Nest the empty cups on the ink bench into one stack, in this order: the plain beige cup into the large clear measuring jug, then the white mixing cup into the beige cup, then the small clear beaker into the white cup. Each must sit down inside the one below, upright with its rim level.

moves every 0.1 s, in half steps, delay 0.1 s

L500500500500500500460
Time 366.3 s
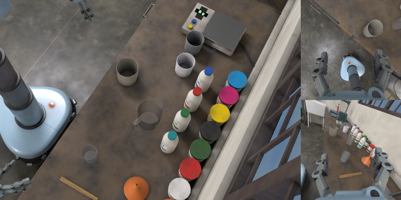C567 R404851321577517561562460432104e313818346 L460842502537593498513492401104e417780579

R509490506499500503500 L510496493502500499460
R523474513499502510500 L523492480501500497460
R534462518498502516500 L538490463502502496460
R537458519498502516500 L549488451504504495460
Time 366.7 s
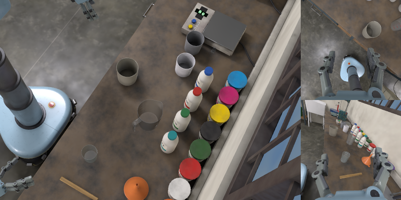C567 R408848323577521560563463432104e312818346 L463841499538592498513493401070e413792575

R539456519498502516500 L557486441504506492460
R547448524498502518500 L567484431505508489472
R554438531497504524500 L574482424507508488500
R561432534498504526500 L578484419507508486500
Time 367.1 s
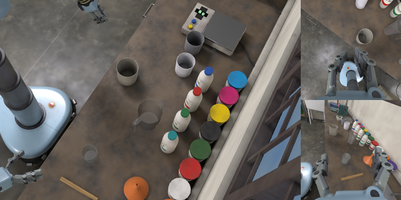C567 R417838328574533559567471432104e313817345 L476838486543590498507495400021e408824545

R564430534498504526500 L579486421507508486500
R564430534498504526500 L575488426506508487500
R562428535496504527500 L570490432504506488500
R560430537496502527500 L554494447503504491500
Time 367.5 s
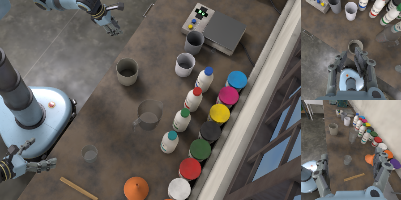C567 R430824335568548556570483430104e325818345 L492836469550587499501499400021e411833510

R558432533498502526500 L537496466
R554438531498504523500 L519498485
R549442530497504521500 L506498498501502497500
R541450528498502518500
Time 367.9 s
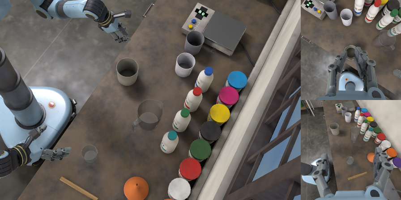C567 R443810342559561553570494429104e348815348 L499835462552585500500500400021e414832497

R533458521498502516500
R519476511
R505492504499500503500
hold
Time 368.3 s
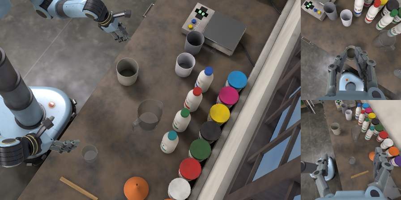C567 R449803345553567551569500428104e362809351 L499835463553585500499500400021e414832498

hold
hold
hold
hold
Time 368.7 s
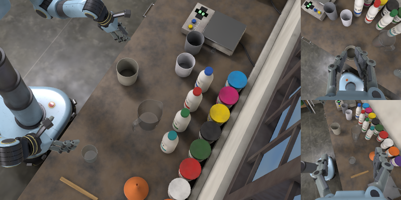C567 R449803345553567552570500428104e363809351 L499835463553585500499500400021e414832498

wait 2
R500502500 L499502503
R500510500e500510500 L499510503e500510500
R500520500e500522500 L500520500e500522500
R500532500e502534499 L500532500e501534497
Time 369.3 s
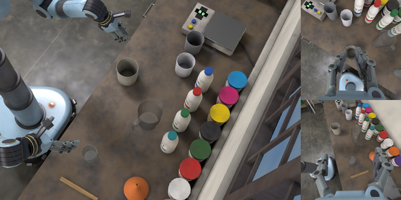C567 R449804345553567552570500428104e362810351 L499836463553585500499500400021e414833498

R500540500e500540500 L500540500e500542500
R500550500e498546501 L498550501e496546501
R498552501e497548502 L498552501e494546502
R498548501e498546501 L500548500e496544501
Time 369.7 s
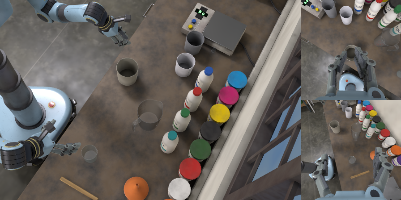C567 R449813345553567552570500428104e362818351 L499845463553585500499500400021e413841498

R498542501e500544500 L500542500e500542500
R500538500e502540499 L500538500e502542499
R500540500e502542499 L500540500e500542500
R500542500e500542500 L500542500e500542500
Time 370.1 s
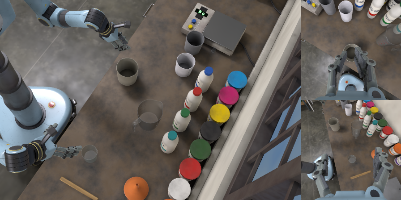C567 R449823345553567552570500428104e362828351 L499855463553585500499500400021e413850498

R498540501e500542500 L498540501e500542500
R498540501e500542500 L498540501e500542500
R500542500e500542500 L498542501e500542500
R500540500e502542499 L500540500e502542499
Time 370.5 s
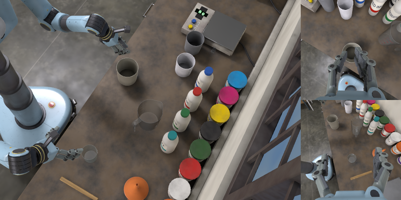C567 R449832345553567552570500428104e362837351 L499864463553585500499500400021e413859499

R500540500e502542499 L500540500e502542499
R498540501e501542497 L500540500e502542499
R498542501e500544500 L498542501e500542500
R498540501e502542499 L498540501e502542499
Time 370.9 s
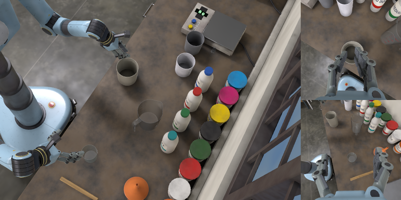C567 R449841345553567552570500428104e362846351 L499873463553585500499500400021e413868498

R500542500e502542499 L500542500e500542500
R500538500e501542497 L500538500e502542499
R500534500e502540496 L500534500e503542498
R498526501e504536495 L498526501e508538497
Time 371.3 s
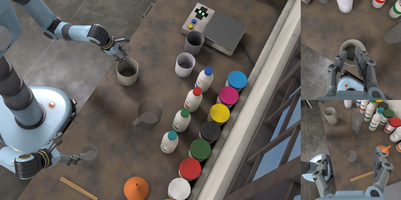C567 R449850345553567552570500428104e362855351 L499881463553585500499500400021e413877498

R498516501e503522498 L498516501e506524498
hold
L500498500
R498500501
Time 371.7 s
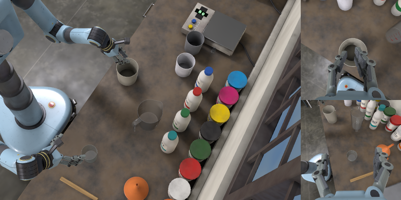C567 R449853345553567552570500428104e363860350 L499885463553585500499500400021e414882498

hold
hold
L504516499
L509530499
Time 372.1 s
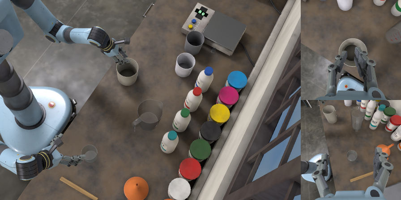C567 R449853345553567552570500428104e363860350 L499885463553585500499500400021e414882498

L511542498
R500500500 L512546497
L512548497
L512548497
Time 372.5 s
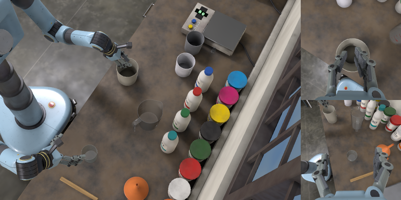C567 R449853345553567552570500428104e363860350 L502894462553585500499500400021e412883499

L509544499
L507540500
L506536501
L504534499
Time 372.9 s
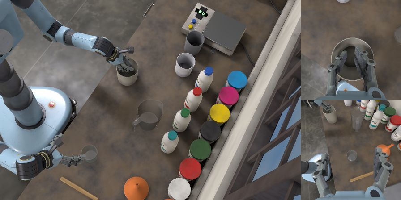C567 R449853345553567552570500428104e363860350 L504904462553585500499500400021e411884500

L503532501
L503526501500500500540
L501516502500500500540
L500506500499500498540
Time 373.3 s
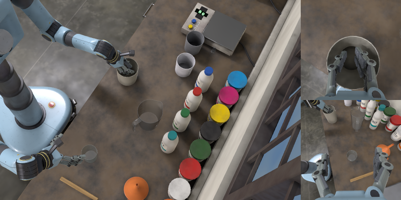C567 R449853345553567552570500428104e363860350 L505910462553585500499500400027e409884501

L500500500500500500531
L500498500500500500500
hold
L498500501
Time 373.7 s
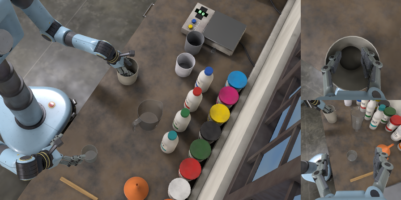C567 R449853345553567552570500428104e363860350 L505910462553585500499500400057e409884501

hold
hold
hold
L500482500
L500460500
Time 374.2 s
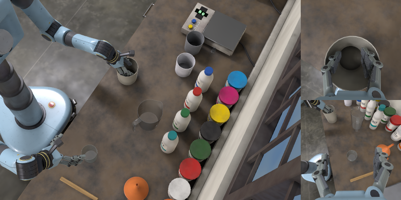C567 R449853345553567552570500428104e363860350 L505910462553585500499500400058e409884501

L501430497
L503410493500502500500
L508398483500504500500
L511400473501506502500
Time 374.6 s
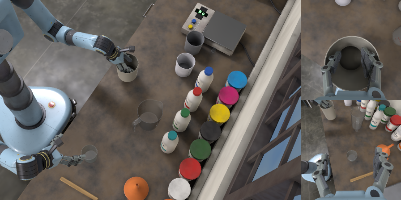C567 R449853345553567552570500428104e363860350 L505897461553585499499500400058e413883499

L517404457499508503500
L523412444499510503500
L528428431501512502500
L534442422500512500500
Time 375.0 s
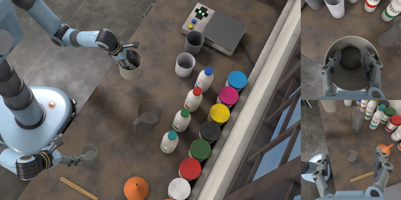C567 R449853345553567552570500428104e363860350 L509877453552585496493500400058e424876488

L538458412500512500500
L539472407500512500500
L539484404500512500500
L541492403498512501500
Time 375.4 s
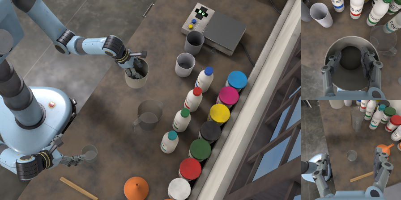C567 R449853345553567551569500428104e363860350 L516868435550586492484501401058e432865472

L541498403498510501500
L539500404498510501500
L538498410499510498500
L534498417499508498500
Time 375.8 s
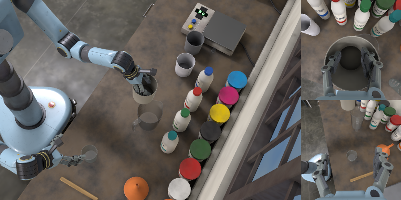C567 R449853345553567551569500428104e363860350 L525868414548587489477501403058e438852460

L525500437
L515500458497504499500
L508500480
hold
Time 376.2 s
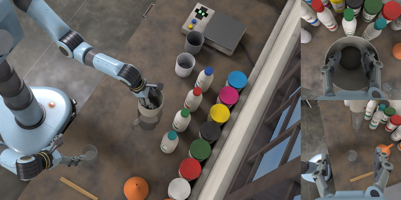C567 R449854345553567551569500428104e363860350 L531867400548587487473501404058e442838454

hold
L499500503
hold
L501502502
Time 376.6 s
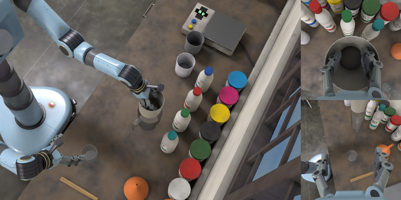C567 R449853345553567552570500428104e363860350 L531867400548587486472500404058e443838454

L504514499
L507528500
L506540501
L501548502
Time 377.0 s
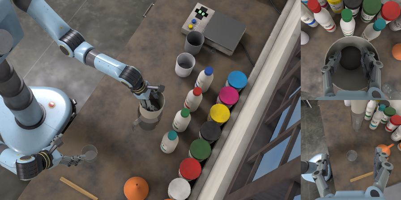C567 R449853345553567552570500428104e363860350 L532871399548587486473500404058e443838454

L500558500
L499564498
L497572499
L498572501
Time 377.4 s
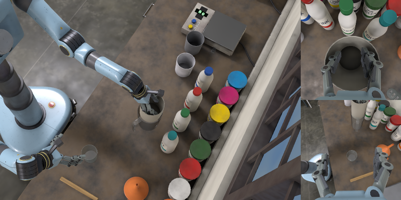C567 R449853345553567552570500428104e363860350 L533883399548587487473500404058e443840455

L498560501
L498542501
L498530501
L498522501
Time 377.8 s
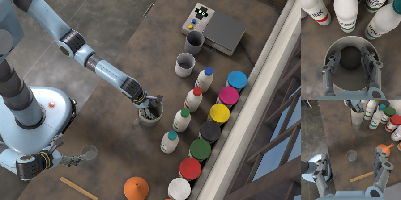C567 R449854345553567552570500428104e363860350 L533896399548587486473500404058e442841456

L501512502
hold
hold
L498498501500500500490
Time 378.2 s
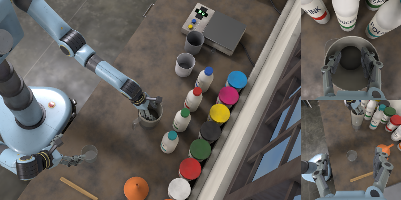C567 R449853345553567552570500428104e363860350 L533899399548587486473500404058e443840456

L498498501500500500490
L500500500502500499490
L500500500502500499475
hold
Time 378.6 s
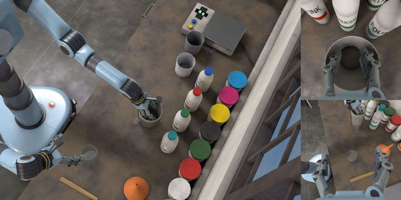C567 R449853345553567552570500428104e363860350 L533899400548587486473500404050e443841456

hold
hold
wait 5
L497498499
hold
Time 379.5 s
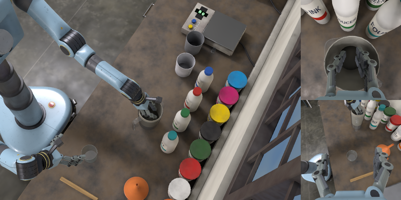C567 R449853345553567552570500428104e363860350 L533899399548587486473500404027e443840456

hold
hold
L498480501500500500473
L497462502
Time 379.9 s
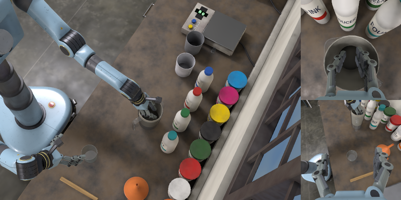C567 R449853345553567552570500428104e363860350 L532899399548587487473500404027e442841456

L492448503
L492444503
L494430502500498500500
L499418503499496498500
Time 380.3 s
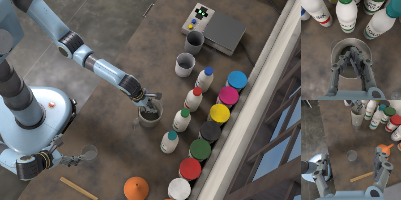C567 R449853345553567552570500428104e363860350 L531888400548587486473500404000e441844456

L506414513499494498500
L517420529501492497500
L533440557499490496500
L548460579499490496500
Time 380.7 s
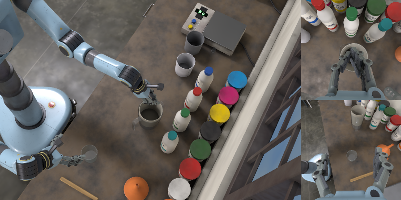C567 R449853345553567552570500428104e363860350 L533871404550586488477500403000e442841456

L554472591499490496500
L555474593499488496500
L553476594499488496500
L555474593499488496500
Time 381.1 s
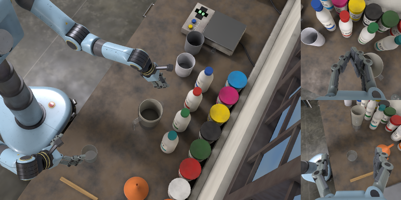C567 R449853345553567552570500428104e363860350 L545865423554584492485500401000e448842465

L555476593498488494500
L553476594498488494500
L553476594501488494500
L553474594501488494500
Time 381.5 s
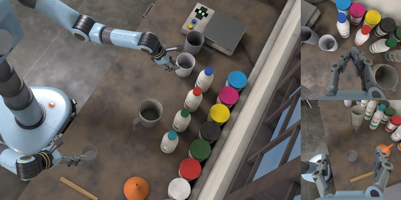C567 R449853345553567552570500428104e363860350 L556860442557582496493499400000e455840475

L553476594501488494500
L553476594499490496500
L552476588499492496500
L544478581501492497500
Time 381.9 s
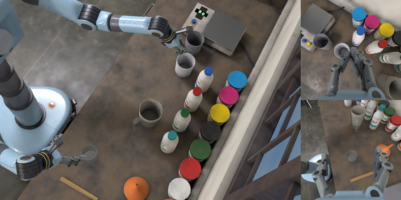C567 R449853345553567552570500428104e363860350 L568855462560580500501500400000e461834485

L534484562501494497500
L522488540
L509494518
hold
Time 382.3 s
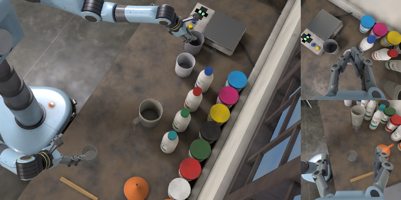C567 R449853345553567552570500428104e363860350 L575852474561579502504500400000e465826491

hold
hold
hold
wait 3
R498502501 L500504500
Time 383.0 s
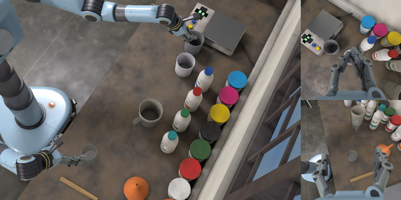C567 R449853345553567552570500428104e363860350 L575852474561579503504500400000e465826491

R498512501e500512500 L500512500e500514500
R500524500e502526499 L498524501e500530500
R500538500e501538497 L498538501e500544500
R500546500e499544498 L500548500e500550500
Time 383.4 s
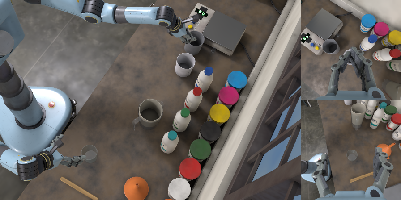C567 R449857345553567552570500428104e363863350 L575856474561579503504500400000e465829491

R498554501e496550501 L500554500e500554500
R498548501e499548498 L500548500e500552500
R500542500e501544497 L500540500e502550499
R500538500e502542496 L498538501e502548499
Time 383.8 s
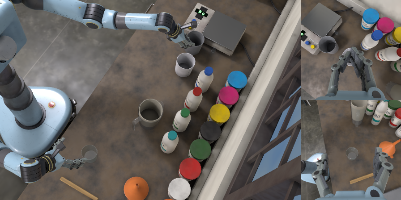C567 R449868345553567552570500428104e362873350 L575867474561579503504500400000e465840491

R498542501e501544497 L498542501e503548501
R498542501e501544497 L500542500e502548499
R500542500e501544497 L500542500e502550499
R500540500e502544496 L498540501e503550501
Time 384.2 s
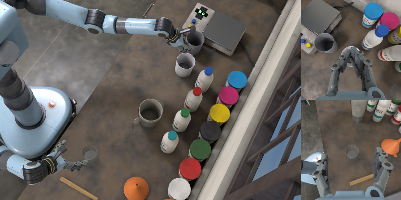C567 R449877345553567552570500428104e362882350 L575876474561579503504500400000e465850491

R498540501e502544496 L498540501e503550501
R498540501e502544496 L498540501e503548501
R499538498e502542496 L500538500e503548501
R500540500e501544494 L500538500e504548499
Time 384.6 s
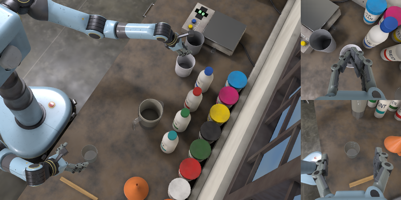C567 R449886345553567552570500428104e362892349 L575885474561579503504500400000e466861492

R498538501e502544496 L500536500e504550499
R498530501e504540492 L498528501e504548499
R498516501e504528492 L498516501e504534499
R498504501 L498502501
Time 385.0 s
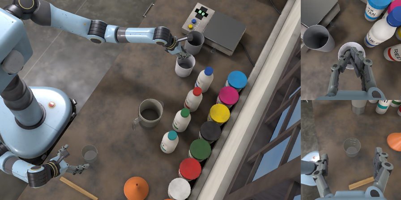C567 R449893345553567552570500428104e363901348 L575892474561579503504500400000e467871492

hold
L498498501
R500502500
hold
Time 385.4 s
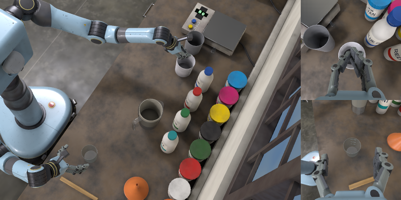C567 R449893345553567551570500428104e363902348 L575892474561579502504500400000e467873492

L500504500
L504516499
L510530501
L514540500
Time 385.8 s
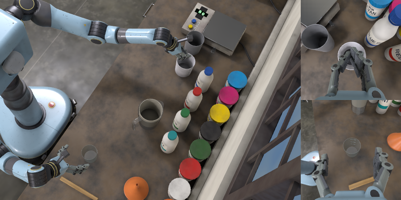C567 R449893345553567552570500428104e364902348 L576895474561579503504500400000e467873492

L514544500
L510542501
L508540502
L506536501
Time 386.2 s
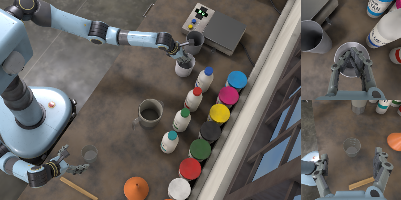C567 R449893345553567552570500428104e364902348 L579904474561579503504500400000e467872491

L504534499
L503530501
L503524501500500500540
L501514502500500500540
